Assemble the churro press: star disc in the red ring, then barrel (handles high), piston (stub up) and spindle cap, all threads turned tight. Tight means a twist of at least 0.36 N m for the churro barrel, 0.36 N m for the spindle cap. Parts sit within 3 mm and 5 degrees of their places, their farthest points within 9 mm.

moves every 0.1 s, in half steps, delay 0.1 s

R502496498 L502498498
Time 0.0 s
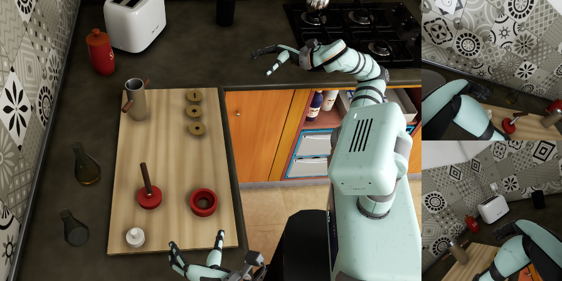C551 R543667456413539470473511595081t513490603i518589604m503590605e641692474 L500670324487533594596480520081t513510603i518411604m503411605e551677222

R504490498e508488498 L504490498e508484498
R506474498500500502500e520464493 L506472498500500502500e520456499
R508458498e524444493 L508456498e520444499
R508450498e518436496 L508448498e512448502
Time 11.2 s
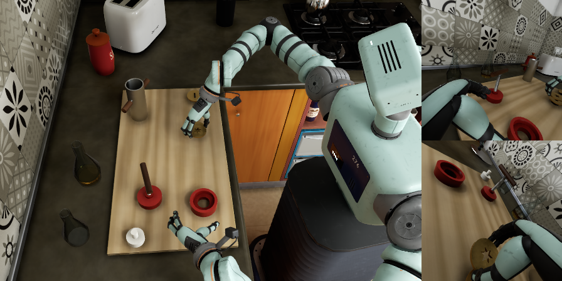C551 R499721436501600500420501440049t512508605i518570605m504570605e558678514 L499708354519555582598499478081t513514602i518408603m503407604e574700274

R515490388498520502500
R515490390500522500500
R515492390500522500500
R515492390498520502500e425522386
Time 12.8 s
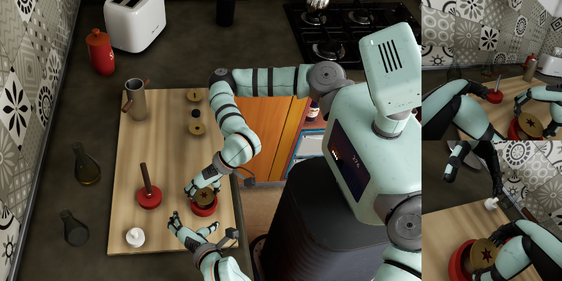C551 R504719378500600500404500473049t512508605i518570605m504570605e518688458 L499707353518554582598500478081t513514602i518408603m503407604e575700274

R502498502t502515499i499491499m500496500
hold
hold
R500508504
R500520506
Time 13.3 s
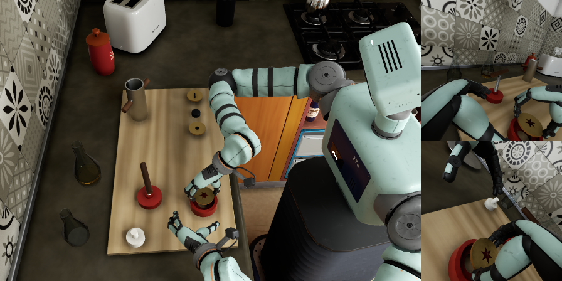C551 R504719379500600500404500473050t513508605i518570605m503570605e518688458 L499707353518554582598500478081t513514602i518408603m503407604e575700274

R502520504
R502516504t501511499i500493499m500496499
R502508502t500504500i500497500m500499500
Rt500499500i500501500m500501500
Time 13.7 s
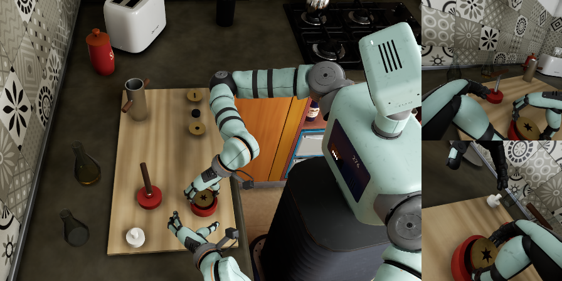C551 R504724379500600500404500473050t513508605i518570605m503570605e519691460 L499707353518554582598500478081t513514602i518408603m503407604e575700274

Rt500499500i500501500m500502500
Rt500498500i500502500m500502500
Rt500498500i500502500m500503500
R502498502t500495500i500506500m500506500
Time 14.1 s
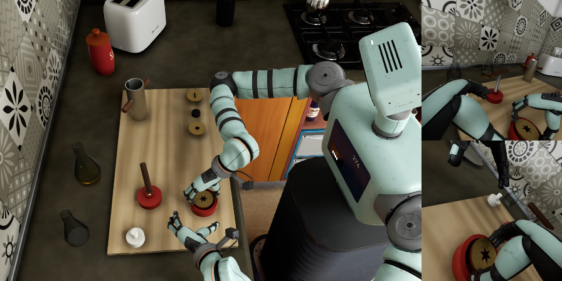C551 R504725379500600500404500473053t513506605i518572605m503572605e519692460 L499707353518554582598500478081t513514602i518408603m503407604e575700274

hold
hold
Rt499498500
hold
